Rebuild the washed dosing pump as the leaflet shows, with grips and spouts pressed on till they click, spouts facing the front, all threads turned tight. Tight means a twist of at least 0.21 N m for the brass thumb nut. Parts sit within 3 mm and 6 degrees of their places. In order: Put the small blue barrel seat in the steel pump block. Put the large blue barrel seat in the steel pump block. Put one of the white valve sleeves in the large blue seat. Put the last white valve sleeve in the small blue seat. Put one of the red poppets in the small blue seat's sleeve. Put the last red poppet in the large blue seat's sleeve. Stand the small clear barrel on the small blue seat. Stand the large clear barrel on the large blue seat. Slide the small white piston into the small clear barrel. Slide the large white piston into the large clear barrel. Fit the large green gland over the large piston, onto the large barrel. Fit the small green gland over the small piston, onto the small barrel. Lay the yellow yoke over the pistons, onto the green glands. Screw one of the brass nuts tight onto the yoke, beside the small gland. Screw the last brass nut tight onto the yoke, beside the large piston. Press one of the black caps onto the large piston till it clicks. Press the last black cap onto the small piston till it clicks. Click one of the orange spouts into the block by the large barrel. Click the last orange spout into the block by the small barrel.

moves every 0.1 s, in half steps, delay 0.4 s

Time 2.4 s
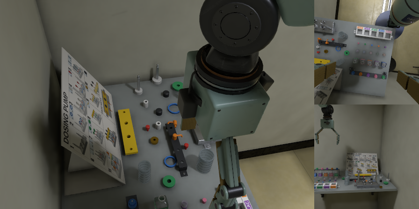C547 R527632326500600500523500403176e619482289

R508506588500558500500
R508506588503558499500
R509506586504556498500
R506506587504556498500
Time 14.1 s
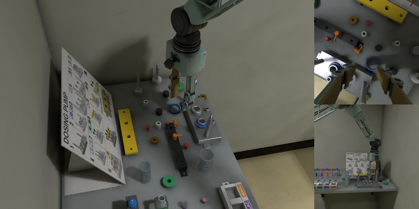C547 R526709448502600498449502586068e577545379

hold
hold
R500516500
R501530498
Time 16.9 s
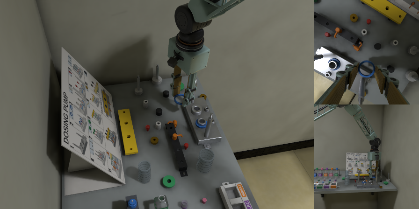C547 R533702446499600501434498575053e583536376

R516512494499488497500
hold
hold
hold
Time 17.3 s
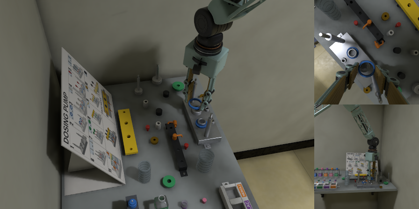C547 R544704441499600500416499554053e589532375

R500508500
R499516502
R499520502
R500516500
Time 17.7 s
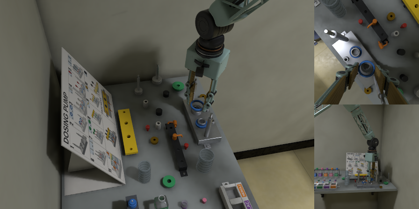C547 R544704441500600500415500553053e589532375

R500516500
R500518500
R500520500
R500516500
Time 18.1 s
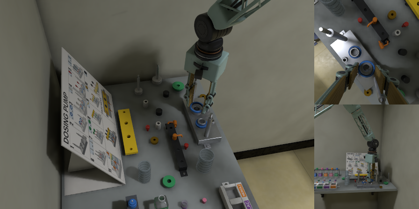C547 R544708441500600500415500553053e588534377

R500514500
hold
hold
hold
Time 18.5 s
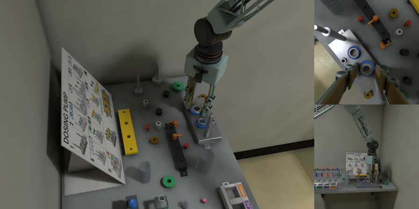C547 R544711441500600500415500553053e587536378

R500500500500500500510
R500498500500500500508
hold
hold
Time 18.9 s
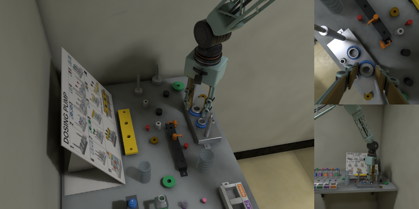C547 R544712441500600500415500553053e587537378

hold
hold
R500480500
R494460501500500500494
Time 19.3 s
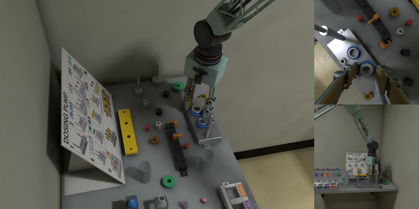C547 R544712441500600500415500553061e587537378

R474452506
R447462514500500500485
R424480518
R412496519498500499490
R406514520
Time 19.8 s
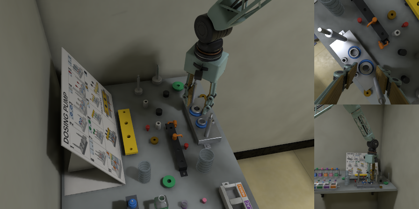C547 R542705441499600500415499553059e587533376

R406518520502500501497
R408518521
R409520523
R413522520
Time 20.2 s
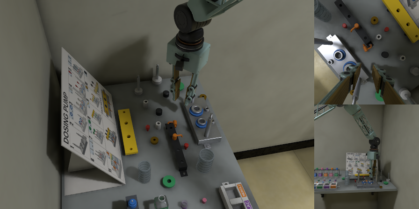C547 R524703445501600499415502553037e578541376

R420518518
R438514513
R459510510
R479504505
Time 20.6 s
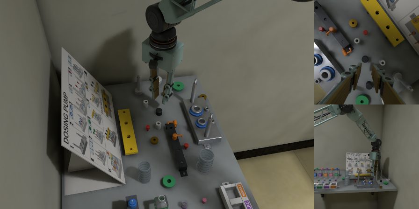C547 R502707450502600499415502553034e566554378

hold
hold
hold
hold
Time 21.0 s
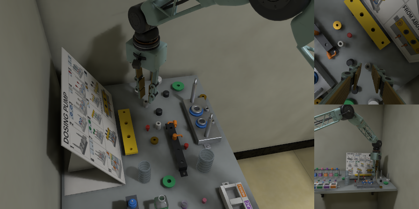C547 R495709452501600500415501553034e561561379

R500516500
R500532500
R500532500
R500520500
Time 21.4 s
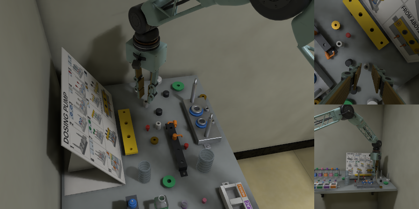C547 R495709452500600500415500553034e561560379

hold
hold
hold
R501500498500500500480
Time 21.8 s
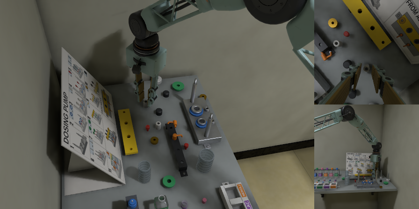C547 R495715452500600500415500553034e560563380

hold
hold
hold
hold
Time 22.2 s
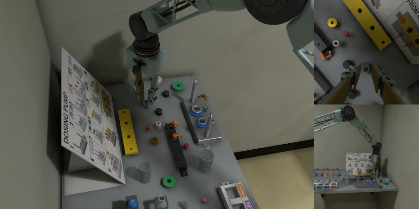C547 R495715452500600500415500553034e560563380

hold
hold
R500500500500500500495
hold
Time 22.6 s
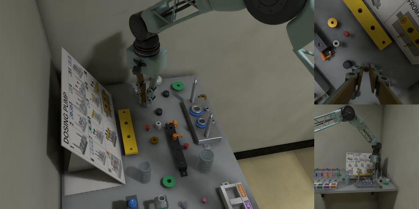C547 R495715452500600500415500553019e560563380

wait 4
R508482498
R522464496
R552454487
R579460481
R595464478
R600468479497500498500
R602476478
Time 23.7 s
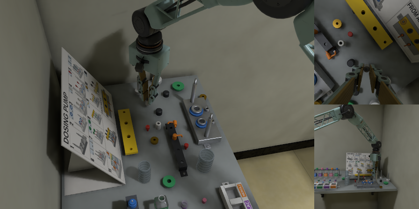C547 R500709451500600501415499553019e565555378

R602478478
R600480479
R592486479
R573496482
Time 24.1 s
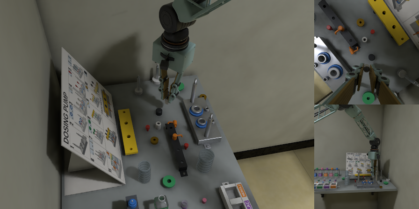C547 R525702445498600501415498553019e578539375

R548504490
R522506496
R507502500
hold
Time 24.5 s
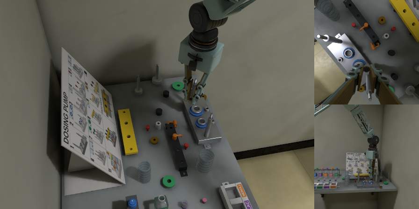C547 R541699441498600501415498553019e589530373

hold
hold
hold
R500510500
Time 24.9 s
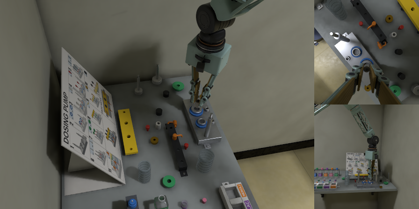C547 R544700441500600500415500553019e590530373

R500518500
R499520502
R500516500
R500516500
R500518500
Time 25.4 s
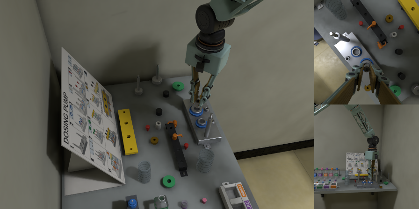C547 R544701441500600500415500553019e589531374

R500518500
R500516500
R500510500
hold
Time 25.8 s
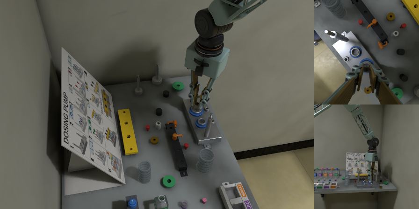C547 R544705441500600500415500553019e588533376

hold
R500500500500500500510
R500500500500500500508
hold
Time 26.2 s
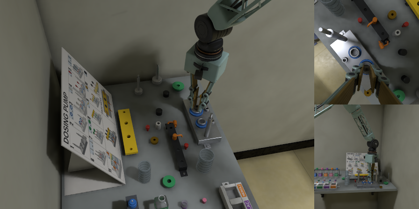C547 R544708441500600500415500553019e588534377

hold
hold
hold
R500482500
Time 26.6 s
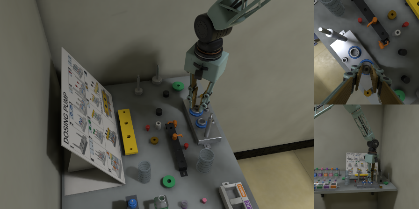C547 R544708441500600500415500553027e588534377

R495464497500502500503
R470462487500518500500
R444478476500534500505
R425500468500544500500
R420514464500548500507
R418526463500550500500
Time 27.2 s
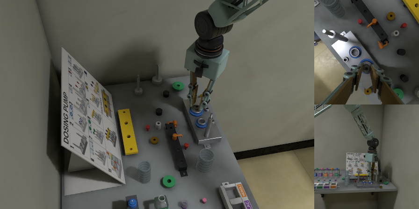C547 R543702440500600500416500555027e588531373

R418526463499550502500
R425522465499546502500
R431522470501542503500
R445518477501534503500
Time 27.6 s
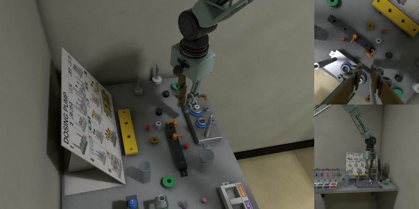C547 R527703433501600500440500580029e577534369

R464512485501522503500
R483506493501510503500
hold
hold
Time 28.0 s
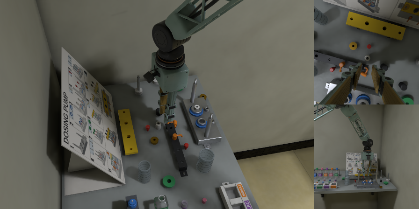C547 R511708426501600500471500596034e567540366

hold
hold
hold
R500516500
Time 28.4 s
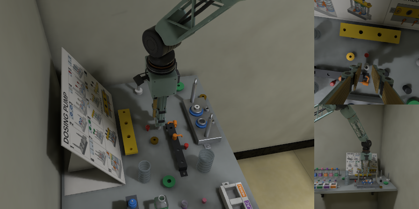C547 R508709424501600501478500597034e566540365

R500530500
R500530500
R500518500
R500508500
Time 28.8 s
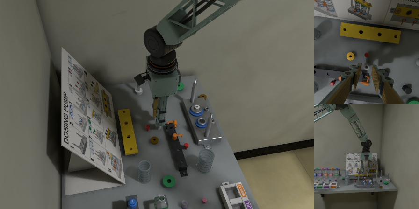C547 R508710424500600500477500597034e566541366

hold
hold
R500500500500500500481
hold
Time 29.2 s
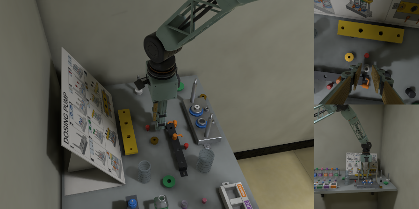C547 R508715424500600500477500597034e564544367

hold
hold
hold
hold
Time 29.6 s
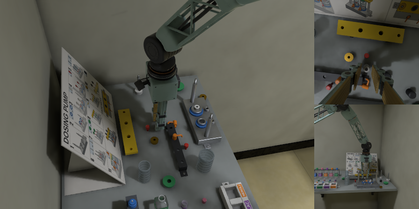C547 R508715424500600500477500597029e564544367

R500500500500500500494
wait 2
R500482500
R506462499
R524444500
R547442503
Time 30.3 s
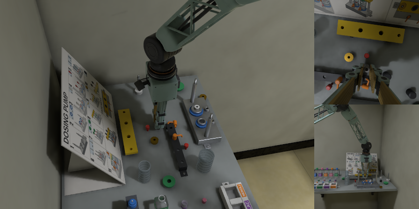C547 R508715424500600500477500597019e564544367

R572456501
R587474501
R595484503
R595484503
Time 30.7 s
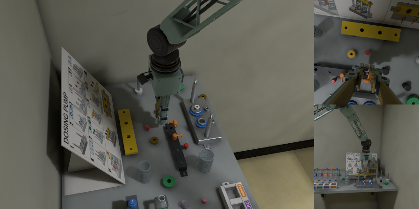C547 R515703425499600501477499597019e570536364

R591488502
R584494502
R565500501498500496500
R542506502
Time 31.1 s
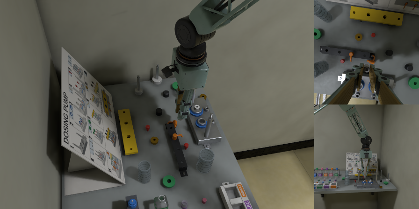C547 R533700425498600501477499597019e583526364

R519508501
hold
hold
hold
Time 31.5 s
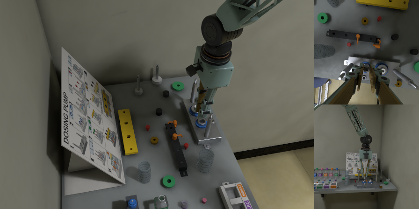C547 R548699425499600500477500597019e591522366

R498508499
R498516499
R500518500
R500516500
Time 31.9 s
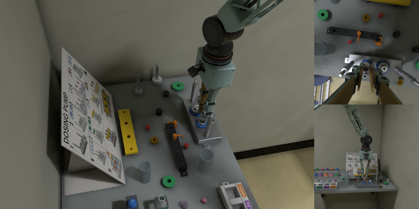C547 R548700425500600500477500597019e591523366

R500516500
R500518500
R500518500
R500516500
